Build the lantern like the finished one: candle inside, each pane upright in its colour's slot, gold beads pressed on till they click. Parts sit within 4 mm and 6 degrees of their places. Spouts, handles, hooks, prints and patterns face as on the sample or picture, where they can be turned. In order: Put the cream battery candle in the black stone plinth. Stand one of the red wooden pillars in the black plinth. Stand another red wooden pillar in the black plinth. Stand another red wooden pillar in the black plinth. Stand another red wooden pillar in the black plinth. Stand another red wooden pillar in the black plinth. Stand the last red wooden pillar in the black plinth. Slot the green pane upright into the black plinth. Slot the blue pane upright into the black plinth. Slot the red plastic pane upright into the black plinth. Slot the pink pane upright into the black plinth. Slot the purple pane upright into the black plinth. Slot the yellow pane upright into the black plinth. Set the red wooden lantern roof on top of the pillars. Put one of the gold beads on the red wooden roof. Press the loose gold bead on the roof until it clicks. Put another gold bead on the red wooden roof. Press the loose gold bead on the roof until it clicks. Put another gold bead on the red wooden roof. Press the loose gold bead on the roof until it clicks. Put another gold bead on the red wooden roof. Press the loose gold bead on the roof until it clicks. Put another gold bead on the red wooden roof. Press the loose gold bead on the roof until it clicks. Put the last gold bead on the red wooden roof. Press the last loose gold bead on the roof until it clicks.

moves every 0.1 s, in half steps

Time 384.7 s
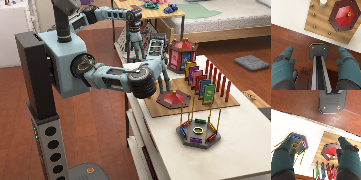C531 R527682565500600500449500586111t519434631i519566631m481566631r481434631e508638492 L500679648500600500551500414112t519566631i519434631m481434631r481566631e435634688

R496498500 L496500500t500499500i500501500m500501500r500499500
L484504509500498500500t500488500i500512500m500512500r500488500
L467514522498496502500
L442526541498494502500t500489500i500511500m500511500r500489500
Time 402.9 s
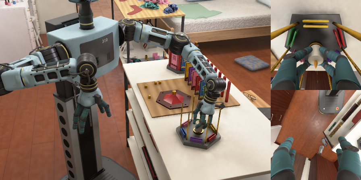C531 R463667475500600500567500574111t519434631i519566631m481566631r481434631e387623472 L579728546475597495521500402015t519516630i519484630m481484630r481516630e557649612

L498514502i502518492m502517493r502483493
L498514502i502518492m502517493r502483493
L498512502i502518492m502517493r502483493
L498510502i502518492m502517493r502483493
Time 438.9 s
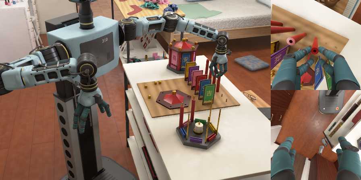C531 R463667475500600500567500574111t519434631i519566631m481566631r481434631e387623472 L621711644500600500557500418015t519513632i519482631m481488631r481514631e548637660

Lm500505500r500496500
Li500501500m500505500r500496500
Li500501500m500505500r500496500
Lm500504500r500496500
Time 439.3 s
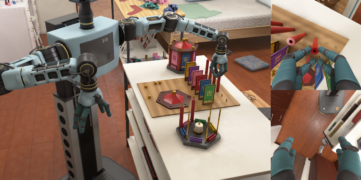C531 R463667475500600500567500574111t519434631i519566631m481566631r481434631e387623472 L621711644500600500557500418015t519513631i519482631m481494631r481510631e548637660

Lr500498500
Lt500495498i500510497m500508496r500493497
Lt500489496i500519493m500516491r500484492
Lt500485493i500525489m500522486r500478487
Lt500485493i500523489
L498494500t500485493m500521487r500479488
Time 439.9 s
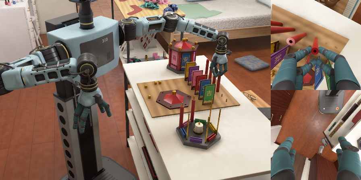C531 R463667475500600500567500574111t519434631i519566631m481566631r481434631e387623472 L621711644500600500557500418011t519511630i519484631m481497630r481507630e548637660

L498472500i500523489
L498446498
L494412492
L487386483
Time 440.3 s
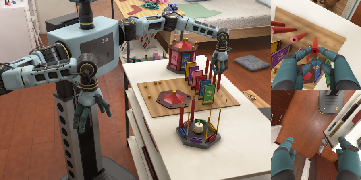C531 R463667475500600500567500574111t519434631i519566631m481566631r481434631e387623472 L621707644500600500557500418011t519511630i519484631m481497630r481507630e547636661

L474376461
L461380440500502500500
L450394416
L441408401
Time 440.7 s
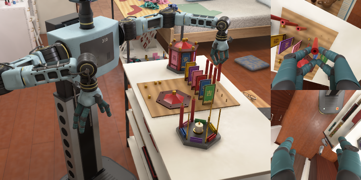C531 R463667475500600500567500574111t519434631i519566631m481566631r481434631e387623472 L617686636501600500557499418011t519511630i519484631m481497630r481507630e545634665

L435422389
L430434383
L428442379500502502500
L428448377
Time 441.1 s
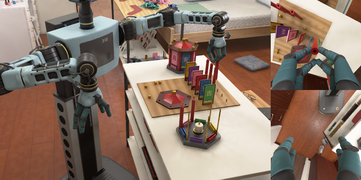C531 R463667475500600500567500574111t519434631i519566631m481566631r481434631e387623472 L607675618501600500556499417011t519511630i519484631m481497630r481507630e546632664

L428454375
L426456373e528476451
L426460371500502502500
L424462371
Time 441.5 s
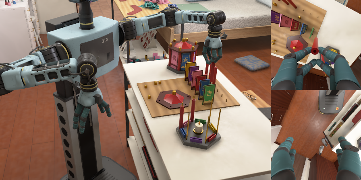C531 R463667475500600500567500574111t519434631i519566631m481566631r481434631e387624472 L596668598501600500555500417011t519511630i519484631m481497630r481507630e550629657

L424468371
L424472371
L424476371
L424482371
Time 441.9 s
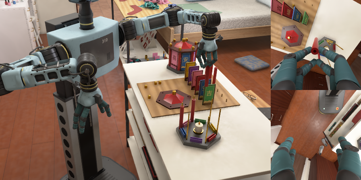C531 R463667475500600500567500574111t519434631i519566631m481566631r481434631e387624472 L585663577501600501555500417011t519511630i519484631m481497630r481507630e555625646

L424488369498502500500
L424492369
L424494369
L424498371e503476388
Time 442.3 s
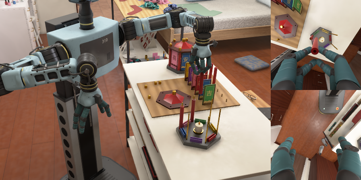C531 R463667475500600500567500574111t519434631i519566631m481566631r481434631e387624472 L573662557501600501554500416011t519511630i519484631m481497630r481507630e558623630

L426502371
L428506377498502500500
L437510391
L448514412
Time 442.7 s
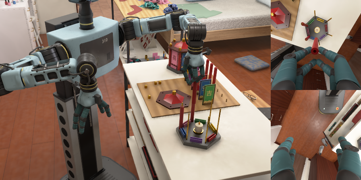C531 R463667475500600500567500574111t519434631i519566631m481566631r481434631e387624472 L562662537501600501554500416011t519511630i519484631m481497630r481507630e557620612

L463518440
L478518465
L489516484
L496510496
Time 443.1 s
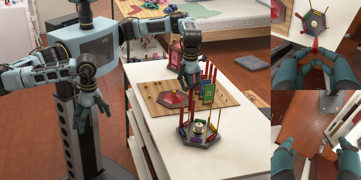C531 R463667475500600500567500574111t519434631i519566631m481566631r481434631e387624472 L558665528501600500554500416011t519511630i519484631m481497630r481507630e555620604

L498506502
hold
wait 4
L500500504
hold
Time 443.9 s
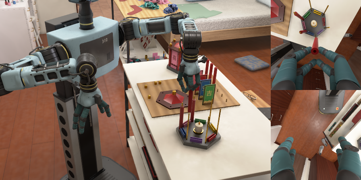C531 R463667475500600500567500574111t519434631i519566631m481566631r481434631e387624472 L558666528501600500554500416011t519511630i519484631m481497630r481507630e555621605

L500500504
L500500504
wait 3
L496500504
L496502504
L496504504
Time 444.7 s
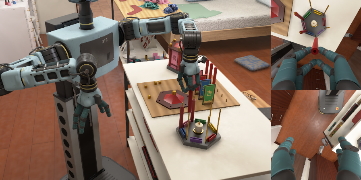C531 R463667475500600500567500574111t519434631i519566631m481566631r481434631e387624472 L557667528501600500554499416011t519511630i519484631m481497630r481507630e556621605

L498506504
L498508504
L498510504
L498512502
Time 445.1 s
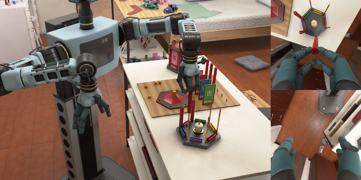C531 R463667475500600500567500574111t519434631i519566631m481566631r481434631e387624472 L557668529501600500554499416011t519511630i519484631m481497630r481507630e556621605

L498512502
L498512502
hold
L500506504
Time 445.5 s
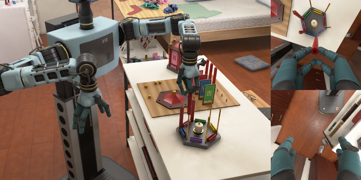C531 R463667475500600500567500574111t519434631i519566631m481566631r481434631e387624472 L557670529501600500554500416011t519511630i519484631m481497630r481507630e556622605

L500502504
hold
hold
L498518502
L500542502
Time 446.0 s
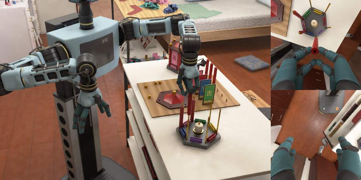C531 R463667475500600500567500574111t519434631i519566631m481566631r481434631e387624472 L557671529501600500554500416011t519511630i519484631m481497630r481507630e556623605

L500572500
L502596500
L502612500
L502620500500500500500
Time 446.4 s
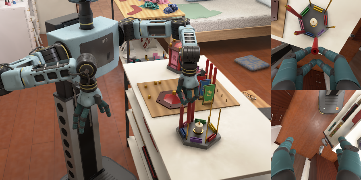C531 R463667475500600500567500574111t519434631i519566631m481566631r481434631e387624472 L558684528500600500554500416011t519511630i519484631m481497630r481507630e557628605

L500616500
L500606502
L500584502
L500562502
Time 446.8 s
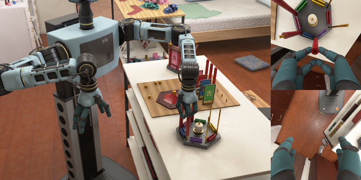C531 R463667475500600500567500574111t519434631i519566631m481566631r481434631e387624472 L558701528500600500554500416011t519511630i519484631m481497630r481507630e557636604

L500540502
L500526502
hold
hold
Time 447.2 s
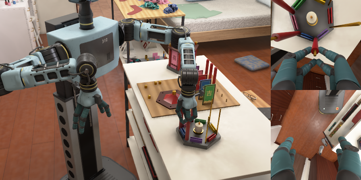C531 R463667475500600500567500574111t519434631i519566631m481566631r481434631e387624472 L558707528500600500554500416011t519511630i519484631m481497630r481507630e557638603

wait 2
Lt500489496i500518492m500516491r500484492
Lt500496499i500506498m500506498r500494498
Lt500501500i500499500m500499500r500501500
Lt500503500i500497500m500497500r500503500
Lt500505500i500495500m500495500r500505500
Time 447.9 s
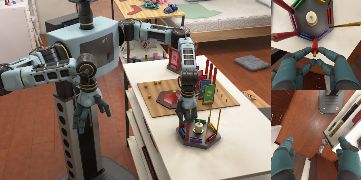C531 R463667475500600500567500574111t519434631i519566631m481566631r481434631e387624472 L558707528500600500554500416015t519513631i519482631m481495631r481509631e557638603

Lt500511500i500490500m500485500r500511500
Lt500508500i500493500m500485500r500511500
Lt500505500i500498500
Li500502500m500493500r500505500
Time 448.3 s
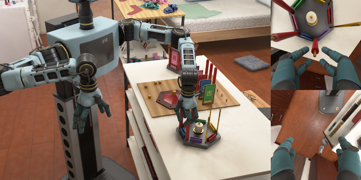C531 R463667475500600500567500574111t519434631i519566631m481566631r481434631e387624472 L558707528500600500554500416031t519522631i519475631m481481631r481519630e557638603

hold
hold
hold
L498494502
L498474502
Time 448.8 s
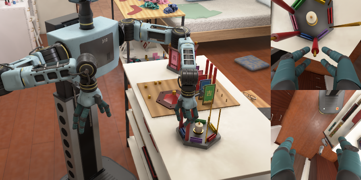C531 R463667475500600500567500574111t519434631i519566631m481566631r481434631e387624472 L558707528500600500554500416029t519522631i519478631m481478631r481521631e557638603

L500448506
L511422527
L523410553e512458551
L538418586e514460581
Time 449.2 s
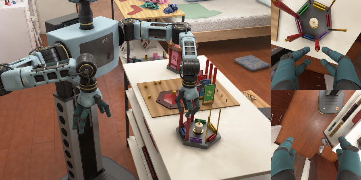C531 R463667475500600500567500574111t519434631i519566631m481566631r481434631e387623472 L559697531501600500554500416029t519522631i519478631m481478631r481521631e558634607

Re504498500 L549434610500498500500
L558456627
L562466633
L563478637
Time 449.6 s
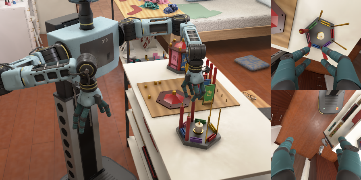C531 R463667475500600500567500574111t519434631i519566631m481566631r481434631e387623472 L569688551501600499554499416029t519522631i519478631m481478631r481521631e559629625

L563484639502500502500
L563490639502498502500
L563492639
L563496641
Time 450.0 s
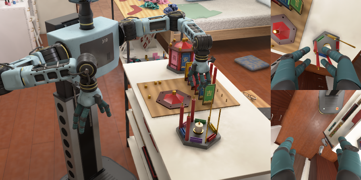C531 R463667475500600500567500574111t519434631i519566631m481566631r481434631e387623472 L579686573500600499555499417029t519522631i519478631m481478631r481521631e556631644

L563498641
L563502641
L563504639
L563508637
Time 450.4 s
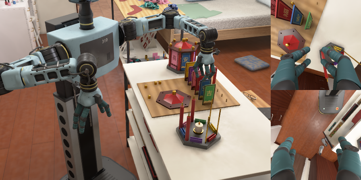C531 R463667475500600500567500574111t519434631i519566631m481566631r481434631e387623472 L589686595500600499555500417029t519522631i519478631m481478631r481521631e549633658

L563512637502498500500
L561516637
L561520637
L560522635
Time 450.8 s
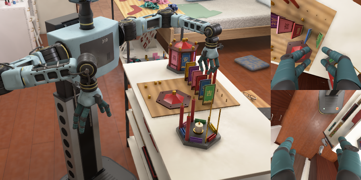C531 R463667475500600500567500574111t519434631i519566631m481566631r481434631e387623472 L598689613499600500556500417029t519522631i519478631m481478631r481521631e543635667

L560526635502498498500
L560528635
L560530635
L560534633
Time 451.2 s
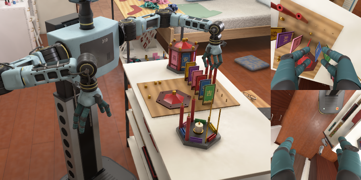C531 R463667475500600500567500574111t519434631i519566631m481566631r481434631e387623472 L609694637499600500557500418029t519522631i519478631m481478631r481521631e540635670

L558536627
L549538610
L540536588
L527532561
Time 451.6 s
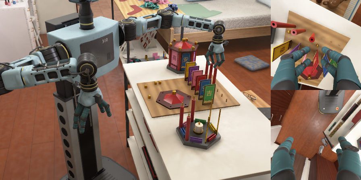C531 R463667475500600500567500574111t519434631i519566631m481566631r481434631e387623472 L617700655499600500557500418029t519522631i519478631m481478631r481521631e542636668

L516526535
L507520518
L502512506500500498500
hold
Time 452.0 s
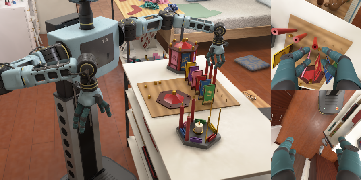C531 R463667475500600500567500574111t519434631i519566631m481566631r481434631e387623472 L619703658500600500557500418029t519522631i519478631m481478631r481521631e544636667

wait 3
L496498500
L496502500
L494516502
L492530504
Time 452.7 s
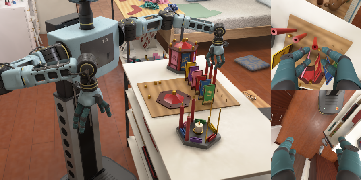C531 R463667475500600500567500574111t519434631i519566631m481566631r481434631e387623472 L619704658500600500557500418029t519522631i519478631m481478631r481521631e543637667

L494536506
L494534504
L496524502
L496516500
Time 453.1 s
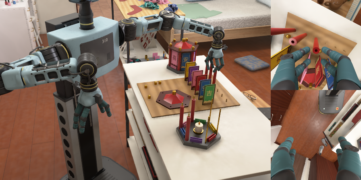C531 R463667475500600500567500574111t519434631i519566631m481566631r481434631e387623472 L618710659500600500557500418029t519522631i519478631m481478631r481521631e544637666

hold
hold
L498500500
hold
hold
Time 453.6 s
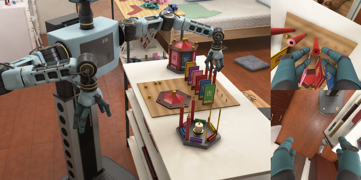C531 R463667475500600500567500574111t519434631i519566631m481566631r481434631e387623472 L618711659500600500557500418029t519522631i519478631m481478631r481521631e544638666

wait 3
L496496498
hold
L496496498
hold
hold
L496500498t500496500i500505500m500504500r500496500
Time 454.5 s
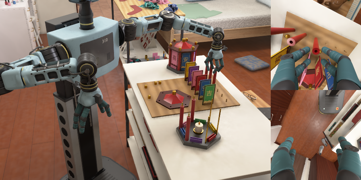C531 R463667475500600500567500574111t519434631i519566631m481566631r481434631e387623472 L618711658500600500557500418028t519522631i519478631m481478631r481521631e544637666

hold
Lt500496500i500505500m500504500
Lt500496500i500505500m500504500r500496500
Lt500496500i500505500m500504500
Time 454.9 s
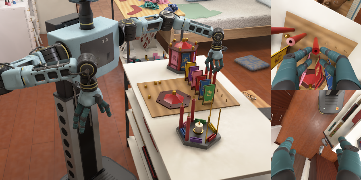C531 R463667475500600500567500574111t519434631i519566631m481566631r481434631e387623472 L618711658500600500557500418017t519517631i519484631m481483631r481517631e544637666

Lt500496500i500505500m500504500r500496500
Lt500496500i500505500m500504500r500496500
Lt500501500i500500499m500504500
Li500500499m500504500r500496500
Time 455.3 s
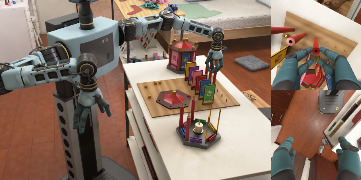C531 R463667475500600500567500574111t519434631i519566631m481566631r481434631e387623472 L618711658500600500557500418015t519516631i519485632m481487631r481513631e544637666

Lm500504501r500496501
Lm500504501
Lm500505500r500496500
Lm500506500r500495500
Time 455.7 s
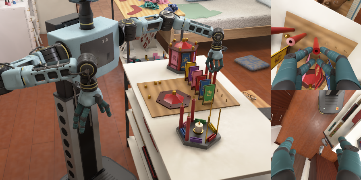C531 R463667475500600500567500574111t519434631i519566631m481566631r481434631e387623472 L618711658500600500557500418016t519517631i519485631m481492631r481509631e544637666

Lm500503499
Lt500494498i500509497m500509496r500491496
Lt500487495i500518492m500517490r500483490
Lt500484493i500524488m500523486r500477486
L496494500i500523489r500479487
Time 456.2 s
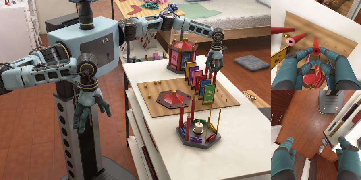C531 R463667475500600500567500574111t519434631i519566631m481566631r481434631e387623472 L618711658500600500557500418011t519514630i519487630m481495630r481505630e544637666

L496474500
L496448500
L496412498
L496386492
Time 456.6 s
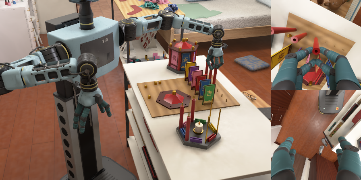C531 R463667475500600500567500574111t519434631i519566631m481566631r481434631e387623472 L618705658500600500557500418011t519514630i519487630m481495630r481505630e543636668

L491372474
L484374451
L474388421
L469408399
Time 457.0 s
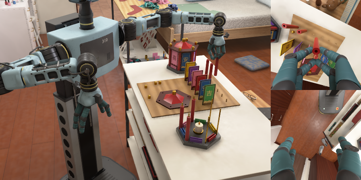C531 R463667475500600500567500574111t519434631i519566631m481566631r481434631e387623472 L616686652501600500557499418011t519514630i519487630m481495630r481505630e541634669

L462428382500502502500
L460446370
L457458362
L457466360500502500500
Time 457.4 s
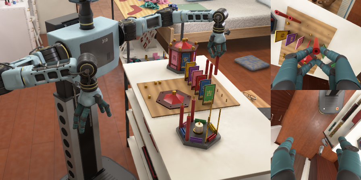C531 R463667475500600500567500574111t519434631i519566631m481566631r481434631e387623472 L611676633500600500556500417011t519514630i519487630m481495630r481505630e543634667

L457470358
L457472360
L457472360498502502500e535486442
L457472360e537480434
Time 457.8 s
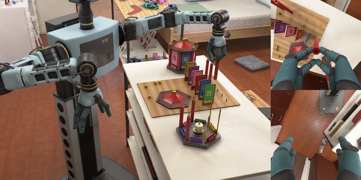C531 R463667475500600500567500574111t519434631i519566631m481566631r481434631e387623472 L605672610501600500555500417011t519514630i519487630m481495630r481505630e548633660

L457472362e537482430
L457472362500502500500
L457472362
L457474362
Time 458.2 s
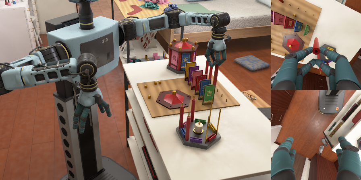C531 R463667475500600500567500574111t519434631i519566631m481566631r481434631e387623472 L599667588500600501555500416011t519514630i519487630m481495630r481505630e554630648

L457476362498502500500
L460480368498502500500
L462486384
L470494405
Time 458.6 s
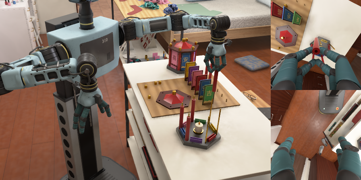C531 R463667475500600500567500574111t519434631i519566631m481566631r481434631e387623472 L593664567500600500554500416011t519514630i519487630m481495630r481505630e558628632

L479502435
L486510461
L491510482
L496510494
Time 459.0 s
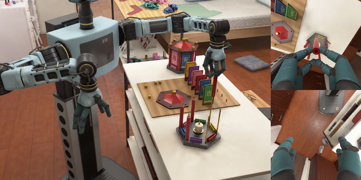C531 R463667475500600500567500574111t519434631i519566631m481566631r481434631e387623472 L590665558500600500554500416011t519514630i519487630m481495630r481505630e559628626

hold
hold
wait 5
L500500504
hold
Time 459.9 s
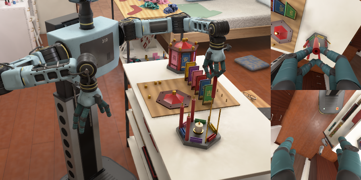C531 R463667475500600500567500574111t519434631i519566631m481566631r481434631e387623472 L590666557500600500554500416011t519514630i519487630m481495630r481505630e559628626

hold
hold
Lt500487495i500523488
L498498502
hold
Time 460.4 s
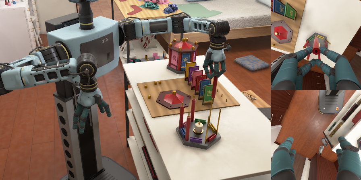C531 R463667475500600500567500574111t519434631i519566631m481566631r481434631e387623472 L590666558500600500554500416011t519514630i519487630m481495630r481505630e559628626

L496500504
L494502504
L494504506
L496504504
